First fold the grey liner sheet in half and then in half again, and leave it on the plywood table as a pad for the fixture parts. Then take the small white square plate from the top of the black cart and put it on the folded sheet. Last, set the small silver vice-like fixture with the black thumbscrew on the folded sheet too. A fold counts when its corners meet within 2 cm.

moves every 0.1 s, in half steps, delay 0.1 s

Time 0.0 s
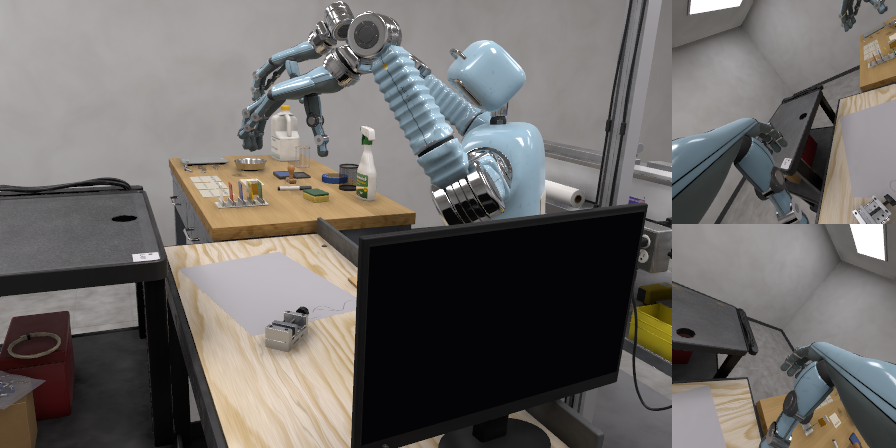C516 R462524641500600500408500539108t516523626i525655627m507655627r489656622l472656603e548508674 L480536514500600500592500460108t516477626i525345627m507345627r489344622l472344603e553550482

hold
R502494500 L502494500
R502480500e508476498 L502482500e484496504
R504464500e512456496 L504466500e476484506
R504450500e514446492 L504452500e478470506
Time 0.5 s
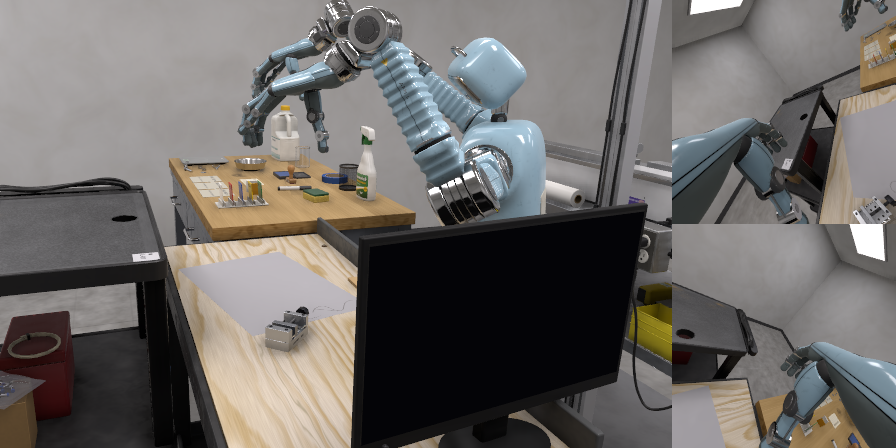C516 R462520641500600500408500539108t516523626i525655627m507655627r489656622l472656603e549506674 L480533514500600500592500460108t516477626i525345627m507345627r489344622l472344603e552550483

R502446502e512448488 L502446500e478460508
R500448500e510450490 L500448502e482460506
R500458500e508454494 L500456502e488464504
R500460502e508456496 L500458502e490464504
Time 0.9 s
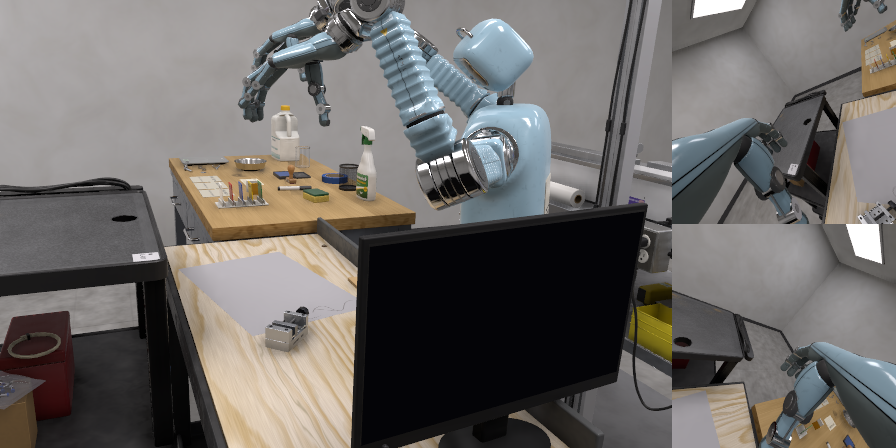C516 R463509641500600500408500539108t516523626i525655627m507655627r489656622l472656603e551494671 L480522514500600500592500460108t516477626i525345627m507345627r489344622l472344603e547541484

R500460502e506458496 L500460500e490466504
R500464500e506458496 L500462502e490468504
R500472500e506462500 L498470502e488476504
R500486502e504474504 L498484500e486492506
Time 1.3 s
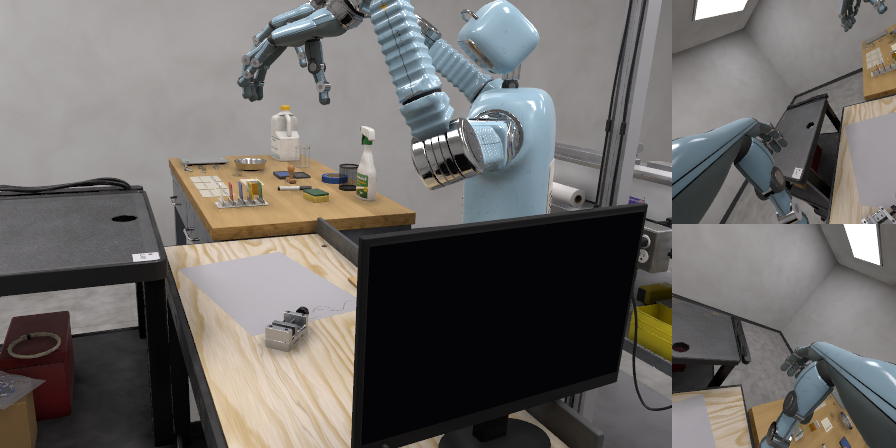C516 R462501641500600500408500539108t516523626i525655627m507655627r489656622l472656603e553484670 L480513514500600500592500460108t516477626i525345627m507345627r489344622l472344603e545533485

L500496502e490500504
hold
R500498500
hold
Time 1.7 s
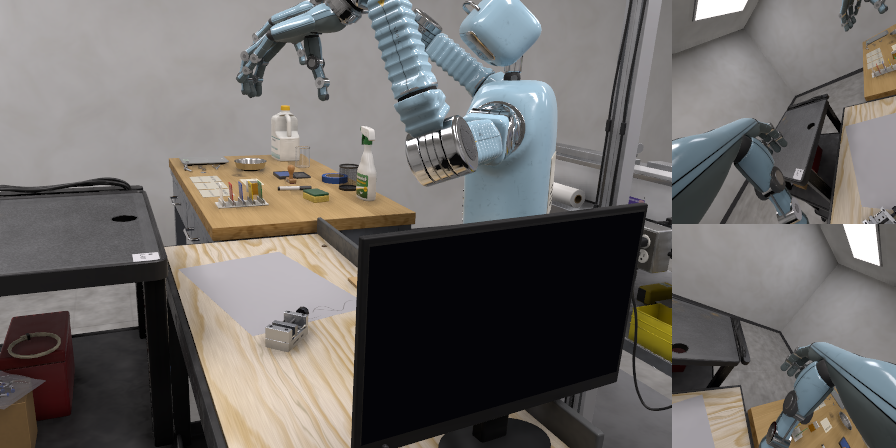C516 R462500641500600500408500540108t516523626i525655627m507655627r489656622l472656603e553481671 L480512514500600500592500460108t516477626i525345627m507345627r489344622l472344603e543533486

hold
L502498500e492504504
Le480506508
Le474510514
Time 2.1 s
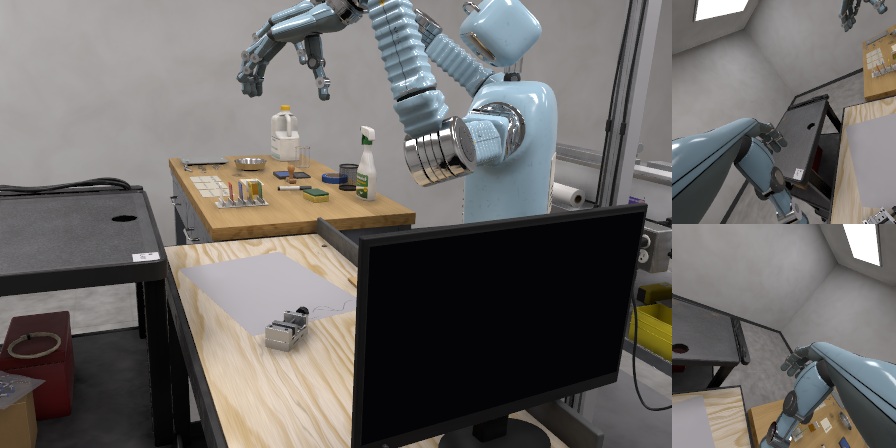C516 R462500641500600500408500540108t516523626i525655627m507655627r489656622l472656603e553481671 L480512514500600500592500460108t516477626i525345627m507345627r489344622l472344603e542533486

Le474510514
hold
Le490504506
hold
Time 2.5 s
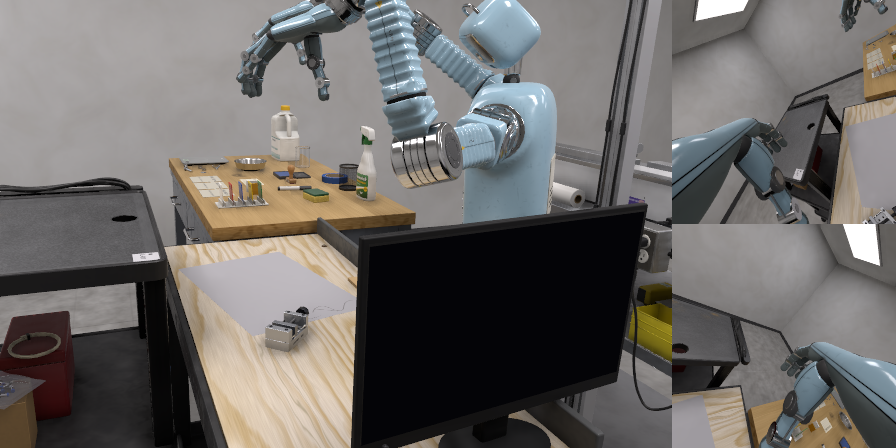C516 R462500641500600500408500540108t516523626i525655627m507655627r489656622l472656603e553481670 L480512514500600500592500460108t516477626i525345627m507345627r489344622l472344603e537535489

hold
hold
hold
L500530506t500493501i500510500m500509500r500509500l500505503e516524492
L500564510t500491502i500512500m500511500r500511500l500509503e530548486
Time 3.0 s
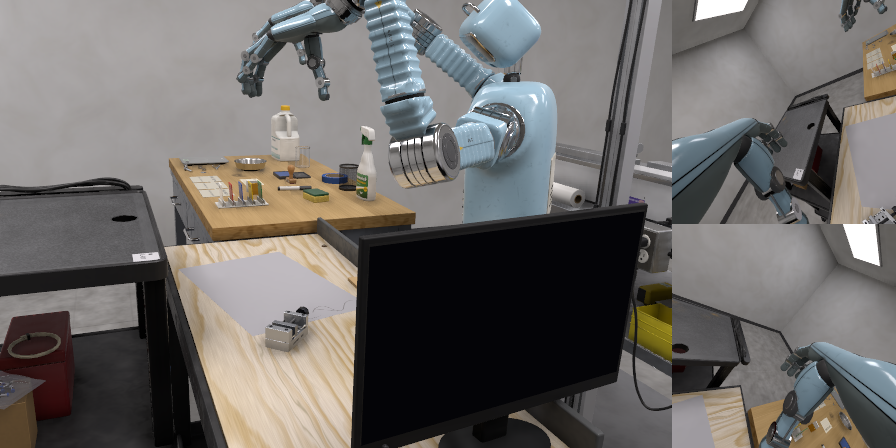C516 R462500641500600500408500539108t516523626i525655627m507655627r489656622l472656603e553481670 L480512514500600500592500460108t516477626i525345627m507345627r489344622l472344603e537535489

L500586512t500490500i500506500m500505500r500505500e546562482
L498592514t500495501i500503500m500504500r500504500l500503500e560560480
L498596514500498500500t500497500m500501500e570552480
R502500502 L500596514t500498502i500504501m500502500e564552488
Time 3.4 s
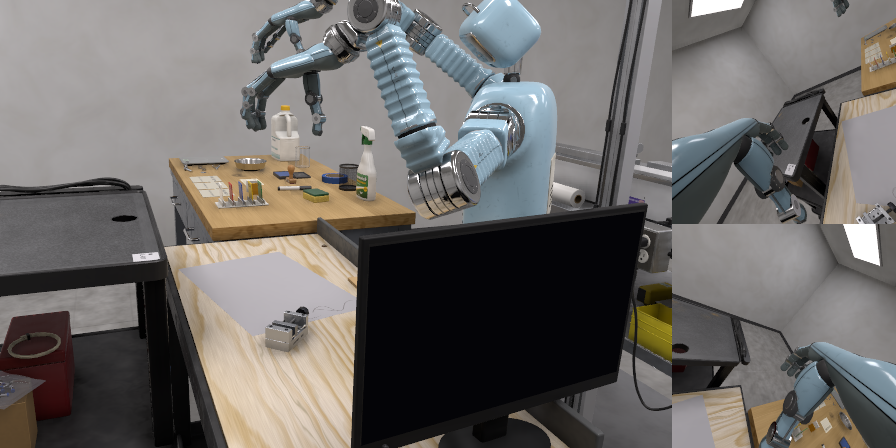C516 R462500641500600500408500539108t516523626i525655627m507655627r489656622l472656603e553481670 L479530516500600500592500461097t516467627i525354627m506353627r489353623l472353606e546547485

L500596516t500501500i500501500m500502500e548562500
L498596516t500499499
L498596514t500499499i500501500m500501500
L500586514t500494500i500504501m500502501
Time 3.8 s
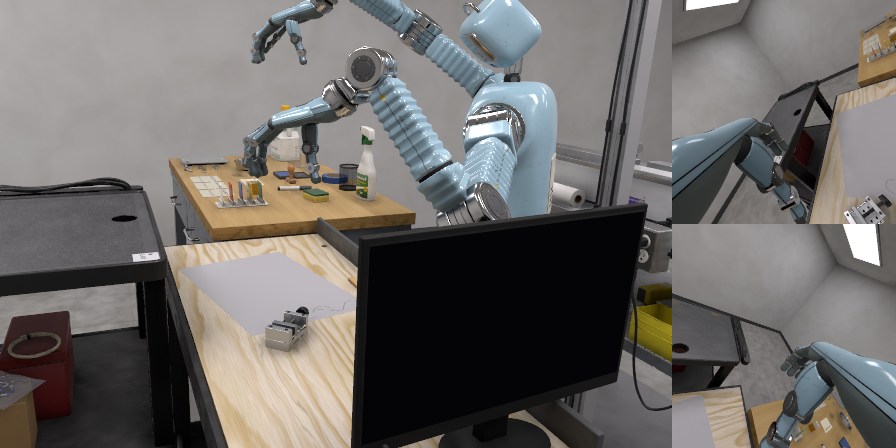C516 R462500641500600500408500540108t516523626i525655627m507655627r489656622l472656603e553481671 L479551519500600500592500462095t516468629i525357628m506356627r489355622l472353606e558561485

L500552510t500499500i500501500m500501500
L500516504t500500499i500498500m500499500
Lt500502498i500497499
Lm500499500
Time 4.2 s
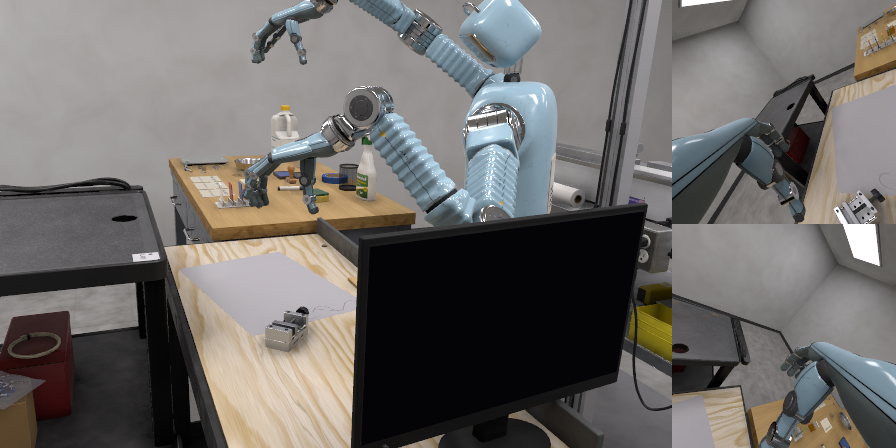C516 R462500641500600500408500539108t516523626i525655627m507655627r489656622l472656603e553481671 L479563521500600500592500461091t516465628i525358628m506357627r489355622l472353606e563569487

hold
L502498500500498500500
Le492508506
Le478524520
Le466534530
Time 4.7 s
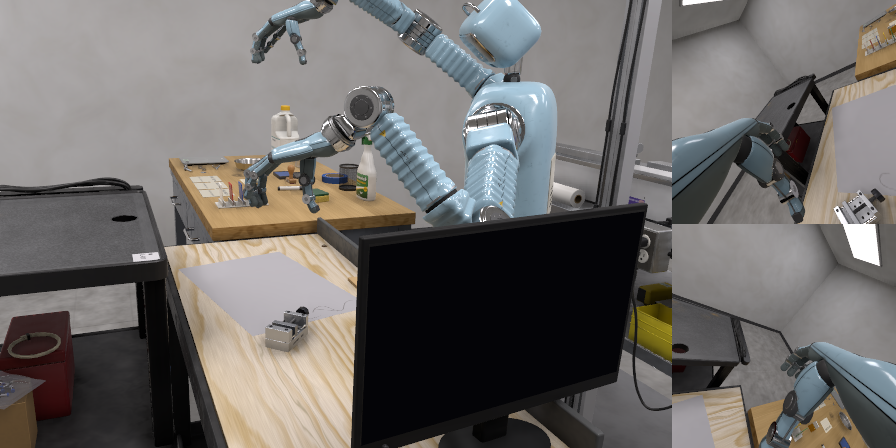C516 R462500641500600500408500540108t516523626i525655627m507655627r489656622l472656603e553481671 L479563521500600500593500462093t516465627i525356627m506356627r489355622l472353606e562570488

Le464532530
L500500502
Le490506508
hold
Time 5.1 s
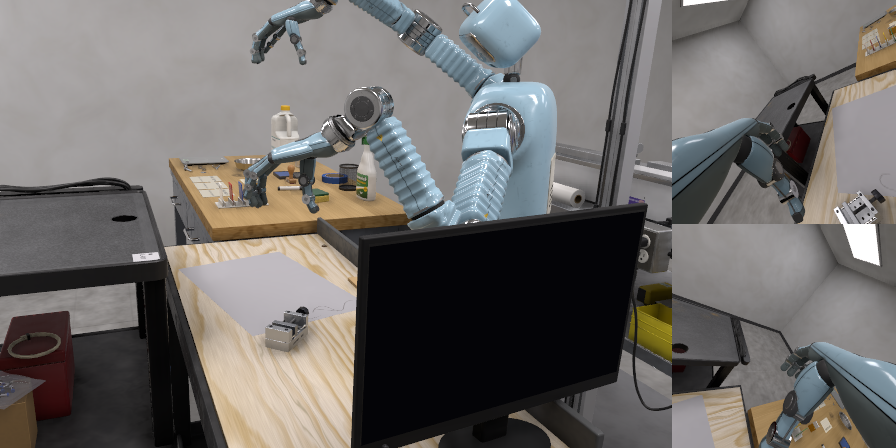C516 R462500641500600500408500540108t516523626i525655627m507655627r489656622l472656603e553481671 L478563521500600500593500462093t516465627i525356627m506356627r489355622l472353606e556576493

hold
hold
L500530504t500499500r500503500l500503500
L500562508t500497501i500502501m500501500
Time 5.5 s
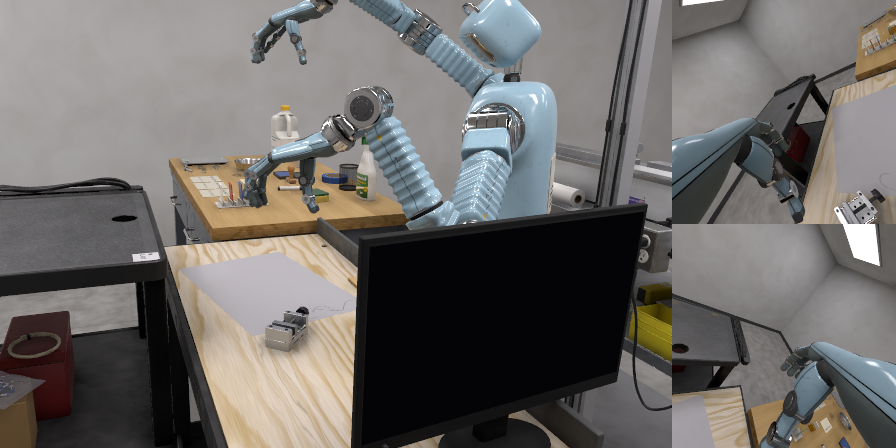C516 R462500641500600500408500539108t516523626i525655627m507655627r489656622l472656603e553481671 L479563521500600500593500462093t516465627i525356627m506356627r489355622l472353606e555576494

L500580510t500498500i500502500m500502500r500502500
L500588510t500497501i500503501
L500594512t500500499i500499500m500500499
L502594512t500501500i500500499m500501500
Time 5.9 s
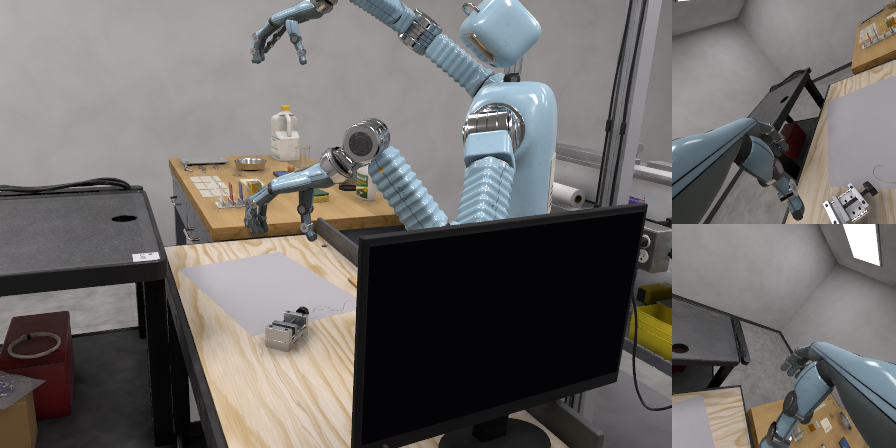C516 R462500641500600500408500539108t516523626i525655627m507655627r489656622l472656603e553481671 L478580523500600500593500462088t516463627i525358628m506358627r489358622l472356606e564586499

L502594512i500500499e542544542
L500592512t500501500e538540544
L500590512e536532540
L500584512502502500500e532526536
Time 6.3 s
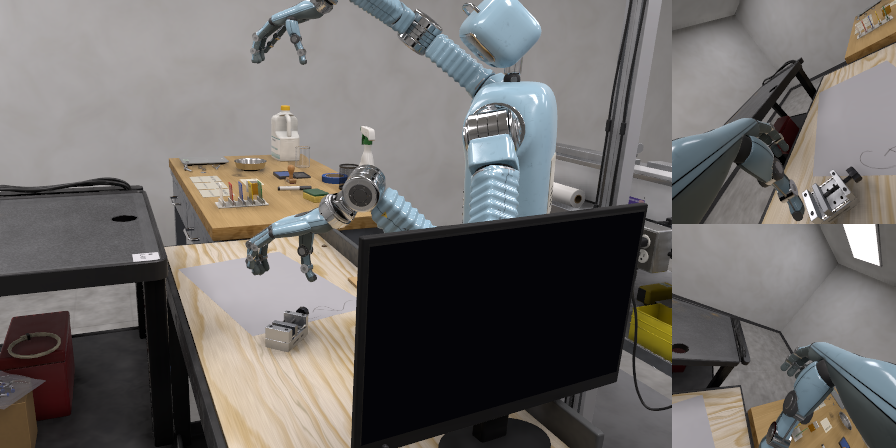C516 R462500641500600500408500539108t516523626i525655627m507655627r489656622l472656603e553481671 L478601526500600500593500462089t516464627i525359627m506358627r489358622l472356606e573596508

L500572510e524522530
L502556506
L502530504
hold
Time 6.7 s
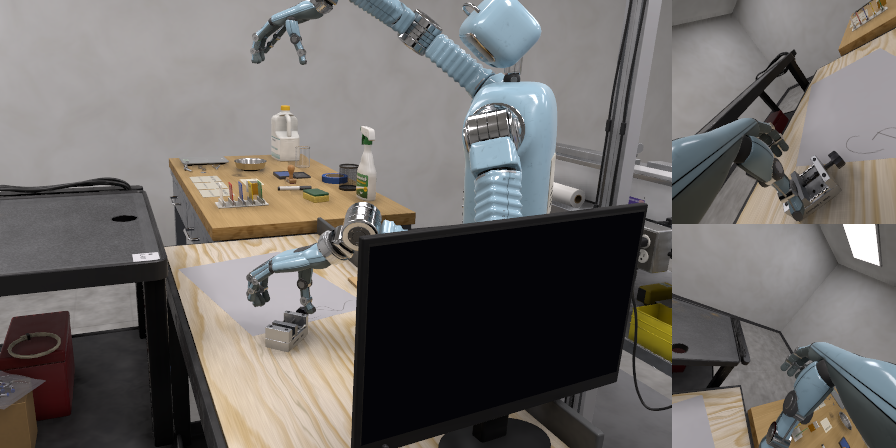C516 R462500641500600500408500540108t516523626i525655627m507655627r489656622l472656603e553481671 L478617528500600501592500461088t516464627i525359627m506359627r489358622l472356606e579601514

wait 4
L500498500
hold
hold
L502516500
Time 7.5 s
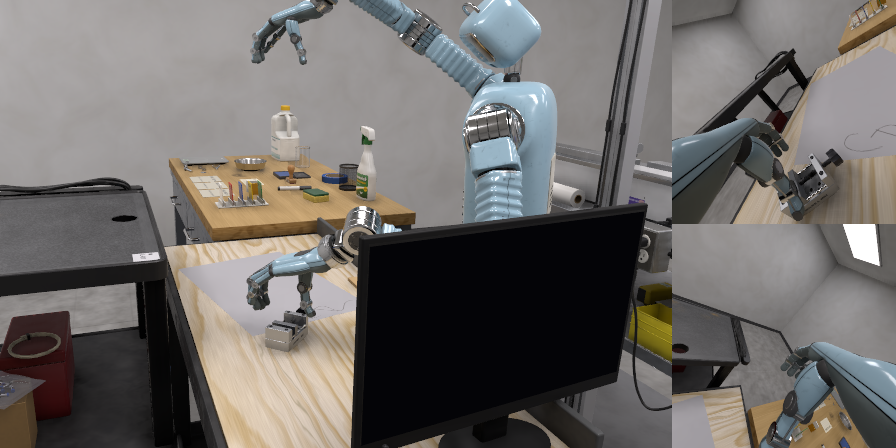C516 R462500641500600500408500539108t516523626i525655627m507655627r489656622l472656603e553481671 L478618528500600501592500461088t516464627i525359627m506359627r489358622l472356606e580601515

L502534500498498500500
L502542500
L502538500
L502534500
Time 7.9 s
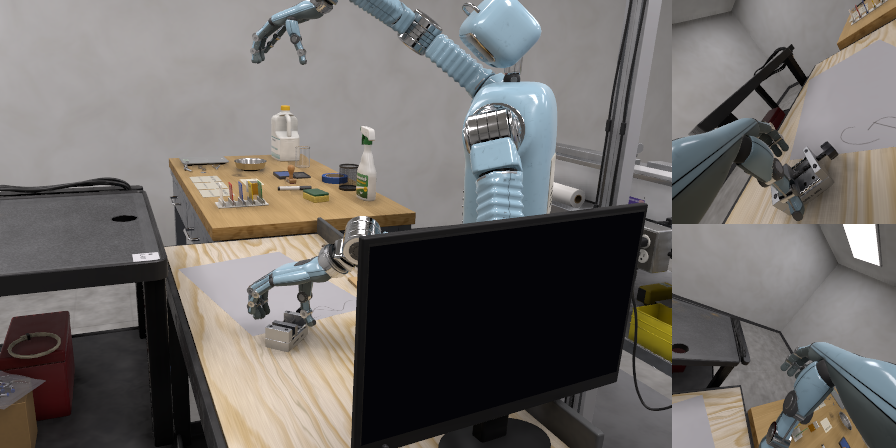C516 R462500641500600500408500539108t516523626i525655627m507655627r489656622l472656603e553481671 L478624528500600500593500462088t516464627i525359627m506359627r489358622l472356606e582602517

L502528500
L502516500
hold
hold
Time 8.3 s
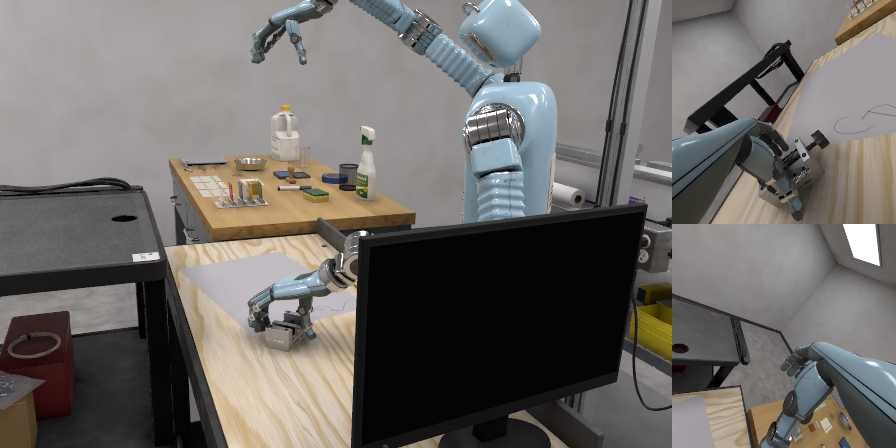C516 R462500641500600500408500539108t516523626i525655627m507655627r489656622l472656603e553481671 L478630528500600500593500462088t516464627i525359627m506359627r489358622l472356606e583603519

L500500500
L500502500
L500502500
L502504500
L502504500
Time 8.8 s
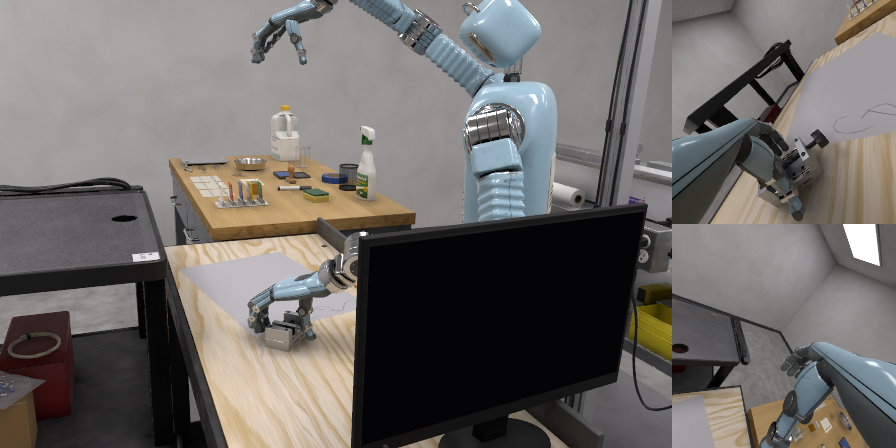C516 R462500641500600500408500539108t516523626i525655627m507655627r489656622l472656603e553481671 L478631528500600500593500462088t516464627i525359627m506359627r489358622l472356606e583603519

L500504500
hold
L500502502
hold
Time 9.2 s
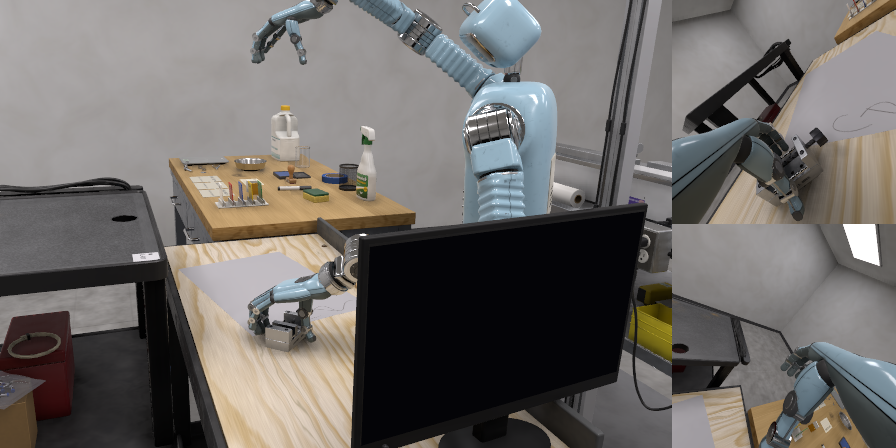C516 R462500641500600500408500539108t516523626i525655627m507655627r489656622l472656603e553481671 L478632528500600500593500462088t516464627i525359627m506359627r489358622l472356606e583603519

hold
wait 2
L502502500
L502504500
L500504500
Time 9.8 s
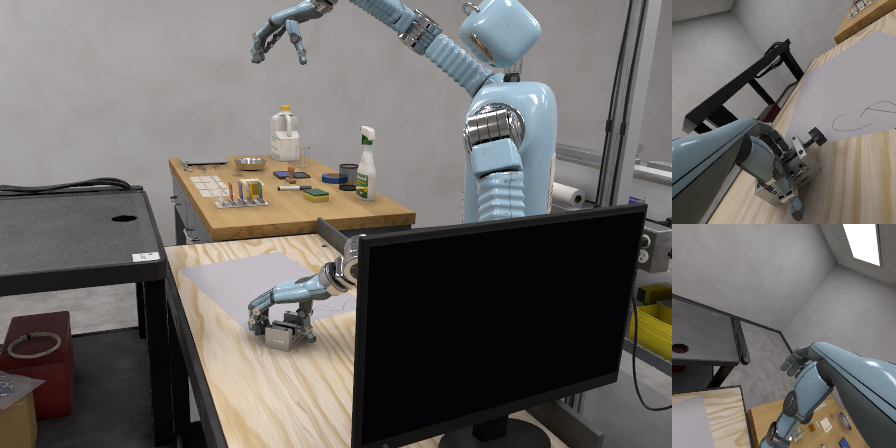C516 R462500641500600500408500539108t516523626i525655627m507655627r489656622l472656603e553481671 L478632528500600500593500462088t516464627i525359627m506359627r489358622l472356606e584603519

L500504500
L500504500
hold
hold
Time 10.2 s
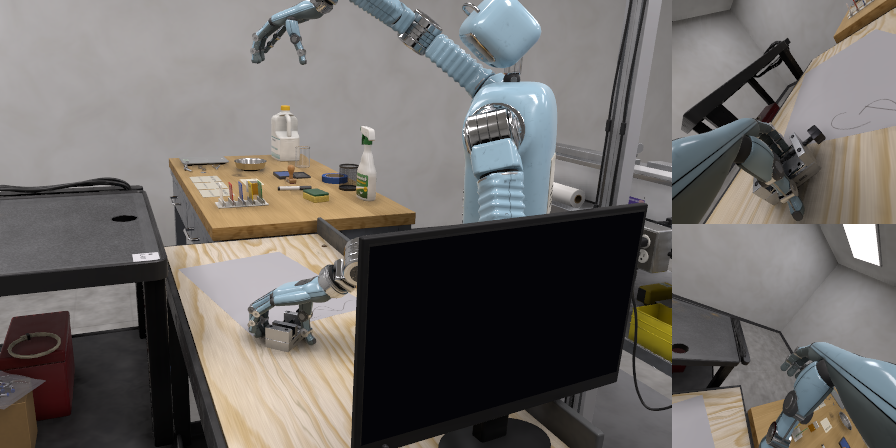C516 R462500641500600500408500539108t516523626i525655627m507655627r489656622l472656603e553481671 L478633528500600500593500462088t516464627i525359627m506359627r489358622l472356606e584604519

hold
L500502500
L500504500
L502504500
L502504500
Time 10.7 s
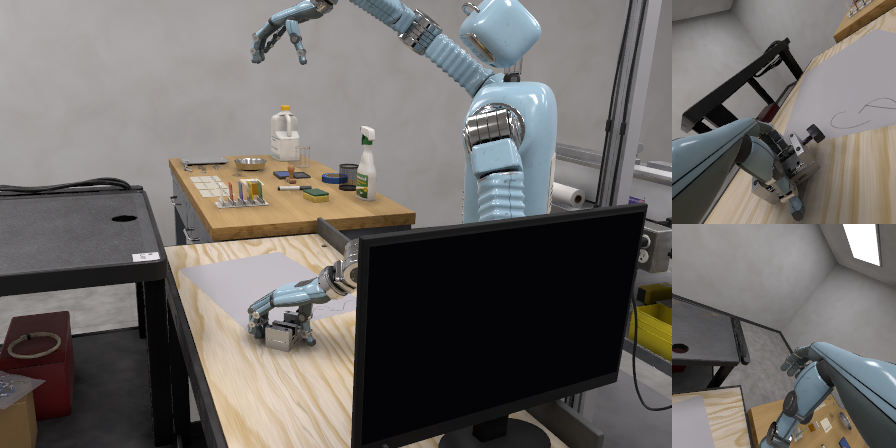C516 R462500641500600500408500539108t516523626i525655627m507655627r489656622l472656603e553481671 L478634528500600500593500462088t516464627i525359627m506359627r489358622l472356606e584604519

L502506500
L500506500500500498500
L500504500
hold
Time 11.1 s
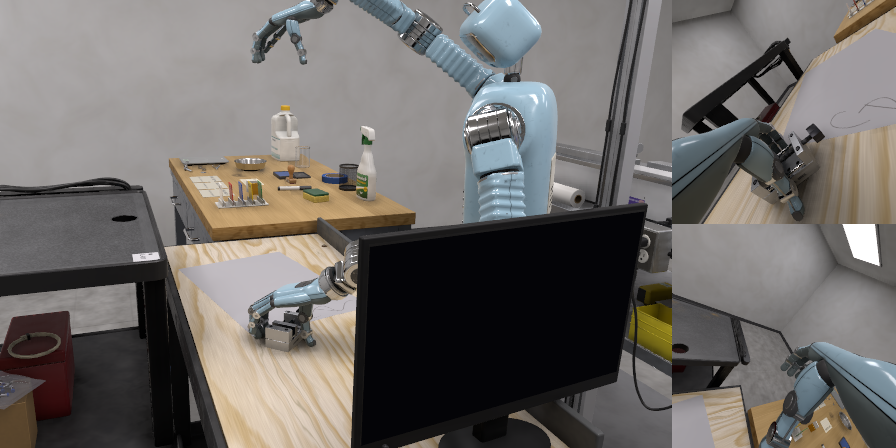C516 R462500641500600500408500539108t516523626i525655627m507655627r489656622l472656603e553481671 L478634528500600500593500462088t516464627i525359627m506359627r489358622l472356606e584604520

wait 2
L502502500t500495500i500506500m500506500r500505500l500505500
L502500502
Li500506500r500505500
Lt500495500i500506500m500506500r500505500l500504500
